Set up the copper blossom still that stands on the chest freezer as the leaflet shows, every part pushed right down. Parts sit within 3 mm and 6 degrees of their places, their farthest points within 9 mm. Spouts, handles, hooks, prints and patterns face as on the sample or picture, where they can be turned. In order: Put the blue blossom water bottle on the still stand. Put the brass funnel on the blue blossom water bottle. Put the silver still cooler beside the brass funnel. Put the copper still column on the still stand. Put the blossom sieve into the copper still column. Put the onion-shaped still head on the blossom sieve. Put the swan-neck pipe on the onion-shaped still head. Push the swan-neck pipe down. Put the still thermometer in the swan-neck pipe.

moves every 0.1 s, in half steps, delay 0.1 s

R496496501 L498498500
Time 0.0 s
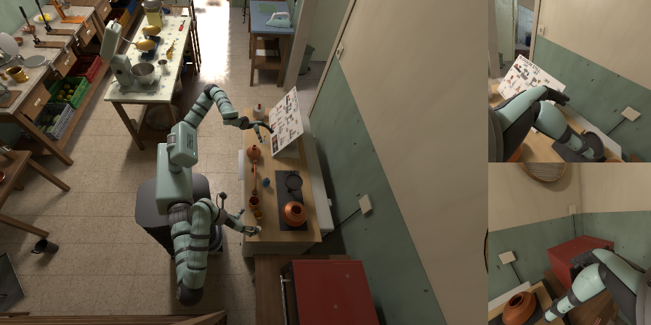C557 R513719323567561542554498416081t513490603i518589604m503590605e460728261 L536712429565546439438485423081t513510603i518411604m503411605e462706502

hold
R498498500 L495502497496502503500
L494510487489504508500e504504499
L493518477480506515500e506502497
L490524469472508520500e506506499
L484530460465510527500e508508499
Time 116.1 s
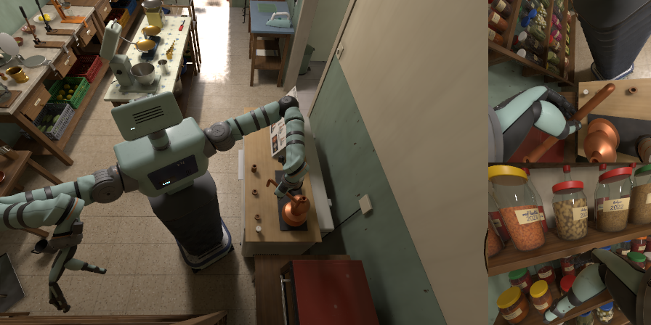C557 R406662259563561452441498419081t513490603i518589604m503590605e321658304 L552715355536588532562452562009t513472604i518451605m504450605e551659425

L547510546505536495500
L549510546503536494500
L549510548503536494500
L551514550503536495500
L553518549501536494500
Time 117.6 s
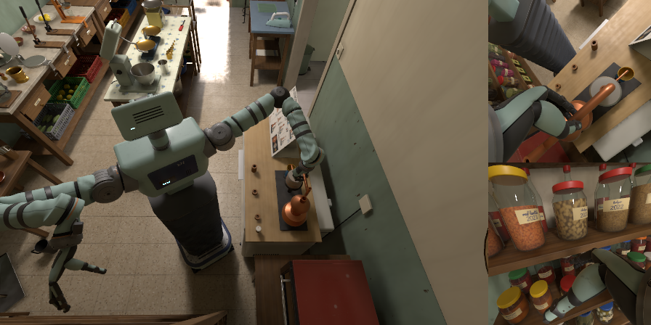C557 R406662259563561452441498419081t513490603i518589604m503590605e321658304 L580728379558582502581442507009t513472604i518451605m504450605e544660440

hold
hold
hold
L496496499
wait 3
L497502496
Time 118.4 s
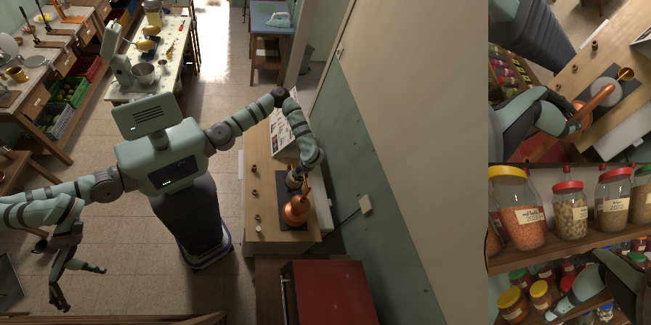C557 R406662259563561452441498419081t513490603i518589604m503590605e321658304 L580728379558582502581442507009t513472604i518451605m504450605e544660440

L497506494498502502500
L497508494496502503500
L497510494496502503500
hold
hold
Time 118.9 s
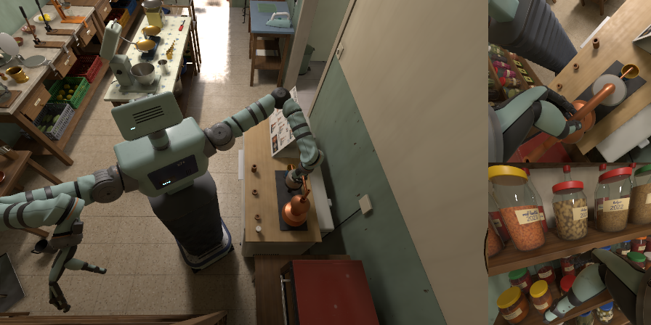C557 R406662259563561452441498419081t513490603i518589604m503590605e321658304 L579731378556583500583444506009t513472604i518451605m504450605e545661439

L498496500
hold
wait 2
L498500500
L500502500500498500500
L500504502m500506498
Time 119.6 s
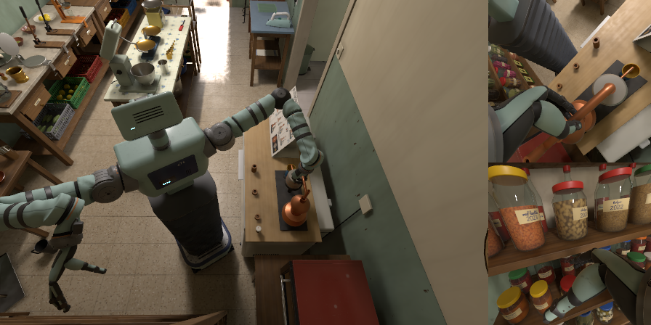C557 R406662259563561452441498419081t513490603i518589604m503590605e321658304 L579732377556583500583444507009t513472604i518451605m504450605e545661438

L498506502
L498506500
L498504500
L498504500
L498504500
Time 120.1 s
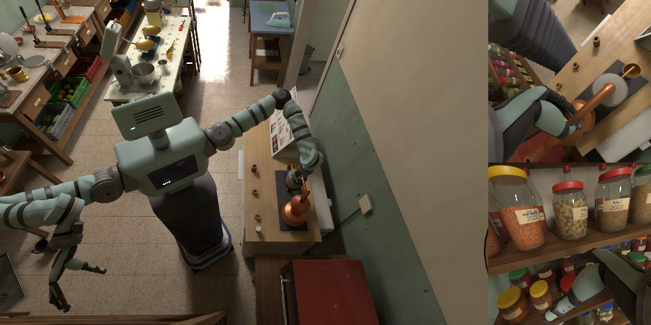C557 R406662259563561452441498419081t513490603i518589604m503590605e321658304 L580734378556583500583444507009t513472604i518451605m504450606e546661438

hold
hold
hold
Lt502485495i499513495m500503499
Lt500501500i500501500m500501500
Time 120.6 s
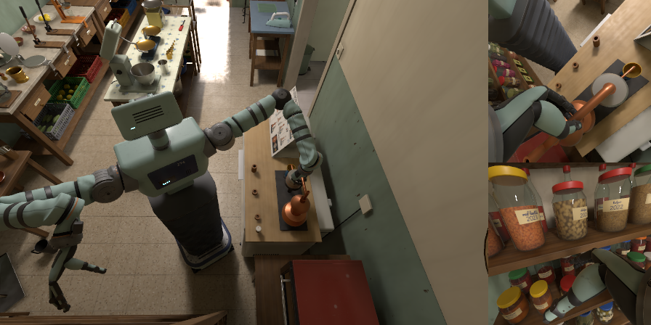C557 R406662259563561452441498419081t513490603i518589604m503590605e321658304 L580735378556583500583444507009t513472604i518451605m504450606e546661438

Li500499500m500499500
Lt500501500i500498500m500498500
Lt500501500i500498500m500497500
Lt500502500i500498500m500497500
Lt500503499i500497499m500496499
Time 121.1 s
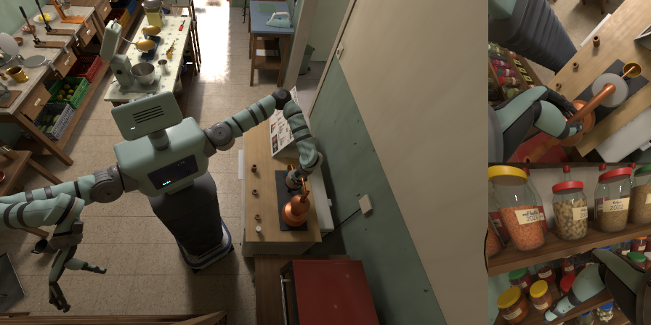C557 R406662259563561452441498419081t513490603i518589604m503590605e321658304 L579735378556583500583444507015t513475604i518448606m504448606e546661438

Lt500502500i500497499m500497500
Li500497500
Lm500499500
L496494501t500499500i499499500
L492486501t500499500m500500499
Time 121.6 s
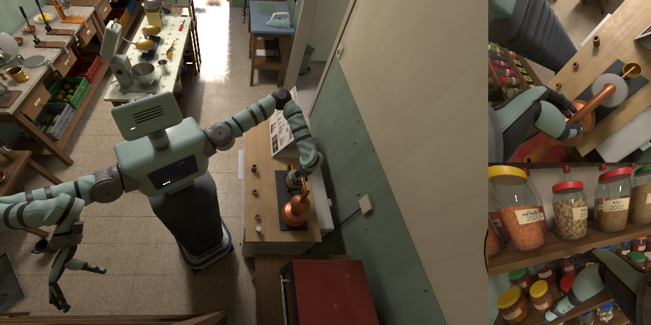C557 R406662259563561452441498419081t513490603i518589604m503590605e321658304 L579735377556583500583444507021t513477604i518444606m503444606e546661438

L488480502501500504500
L488476502501500510500
L494478503500502516500
L503484504499504524500
L508488503500504530500
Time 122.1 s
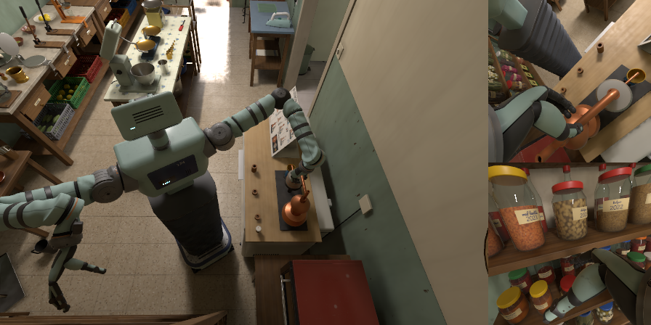C557 R406662259563561452441498419081t513490603i518589604m503590605e321658304 L577730378548588499588452506020t513477604i517445605m503444605e545661438

L510490503500504532500
L508492503502504526500
L506494503501502520500
L502494502500502512500
hold
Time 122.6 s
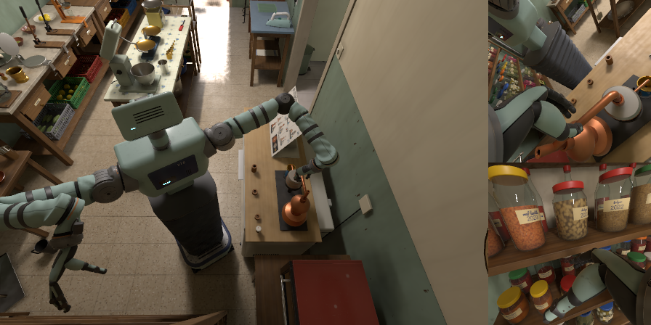C557 R406662259563561452441498419081t513490603i518589604m503590605e321658304 L579729378525597498597475503020t513477604i517445605m503444605e549663433

L498496502500500500500
L498496502
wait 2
Lt500499500i500502500m500502500
Lt500496500i500504500m500504500
Lm500504500
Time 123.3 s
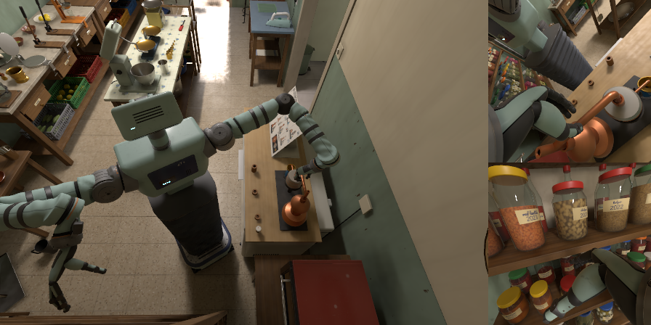C557 R406662259563561452441498419081t513490603i518589604m503590605e321658304 L579729378524597498597476503019t513476604i517445605m504445605e549663432

Li500504500m500505500
Lt500497500i500504500m500505500
Lt500497500i500504500m500505500
Li500505500m500505500
Lt500497500i500505500m500505500
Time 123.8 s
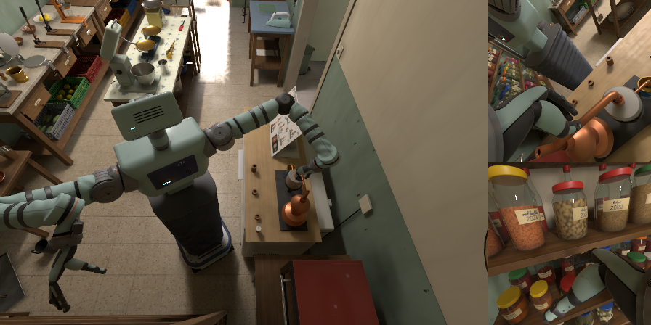C557 R406662259563561452441498419081t513490603i518589604m503590605e321658304 L579729378524597498597476503008t513472604i517451605m504452605e549663432

Lt500497500i500505500m500505500
Lt500497500i500505500m500504500
Lt500497500
L498500502t500497501
L499504504498502500500t499496500
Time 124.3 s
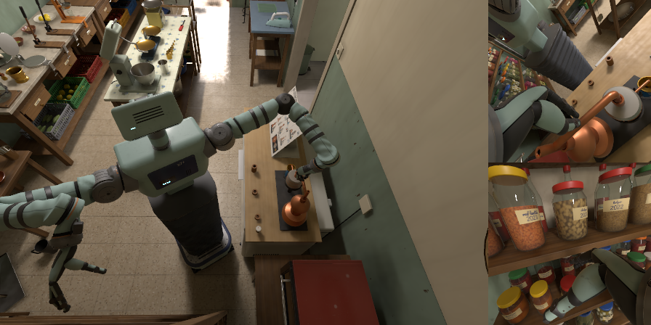C557 R406662259563561452441498419081t513490603i518589604m503590605e321658304 L579729378524597498597476503000t513468604i518457606m504458605e549663432

L499506504
L501508504498502498500t501492497i500507498m500503499
L500508502t501490496i499508497m500503498
L500506502500502500500t501497499i500504499m500501500
L498508502i499503499
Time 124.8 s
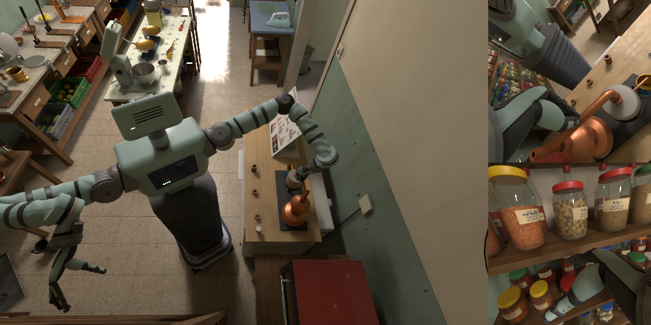C557 R406662259563561452441498419081t513490603i518589604m503590605e321658304 L579731379524597496597476502000t513465604i518458605m503459605e549663432

L498508500
L500508500
L500508500m500500499
L500508500
L500508500
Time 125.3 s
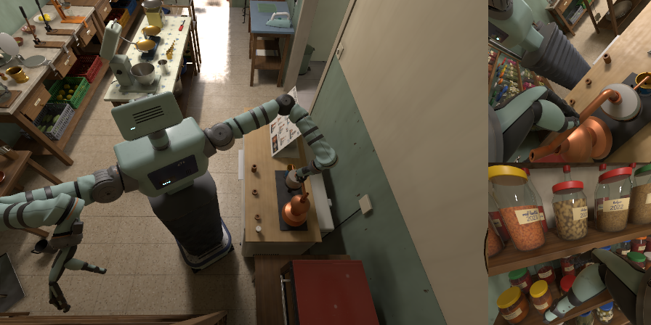C557 R406662259563561452441498419081t513490603i518589604m503590605e321658304 L580734379524597496597476501000t512466605i517458605m504460605e550664432

L500512502t501496499
L502516502t501493498i500507498m500501501
L504518501
L506520501
L508522501
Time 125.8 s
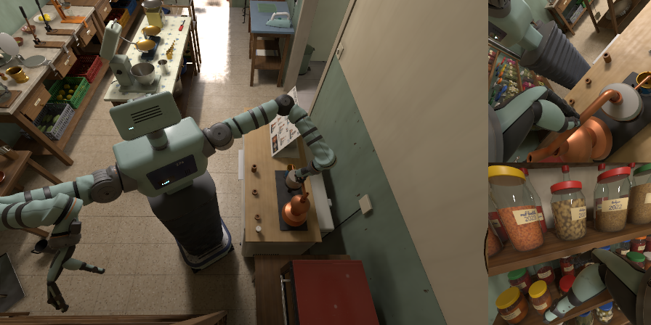C557 R405662259564561452441498419081t513490603i518589604m503590605e321658304 L579735379525597496597475501000t513468605i518460605m504463602e550664431

L508528501t501491497
L510532501
L512532500
L510504499500500502500
hold
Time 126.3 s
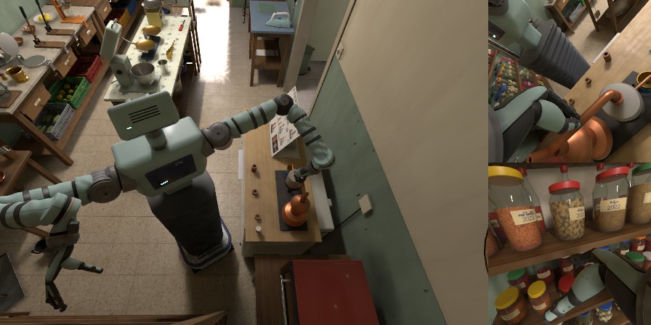C557 R404662260564560452441498419081t513490603i518589604m503590605e321658304 L578736379526597496597474502000t513470605i518461604m504465602e550664431

hold
L504508499
hold
hold
L504492499500500502500
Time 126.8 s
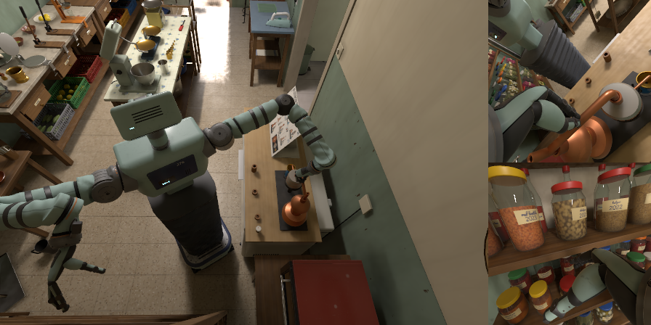C557 R405662259563561452441498419081t513490603i518589604m503590605e321658304 L579735379525597496597475502000t513468605i518461604m504464603e550664432

L504480501
L504482501t501491497i499503499m500499500
L500490500t501491497
Lt501493498i499502499m500499500
Lt501492498i499504499
